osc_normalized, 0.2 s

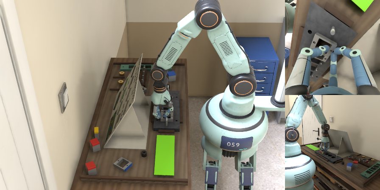R -14 -361 56, -2 3 -100, 1 -100 -3, 11, tips 0 -18 145, 8 9 142, -8 9 142. Base. Camera 1439 -302 1165, -82 -8 -56, -8 100 -3

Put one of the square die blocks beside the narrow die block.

[0.031, 0.005, 0.181, 0.003, 0.000, -0.014, 0.86, 0.000, 0.000, 0.000, 0.000, 0.000, 0.000, 0.000, 0.000, 0.000, 0.000, 0.000, 0.000]
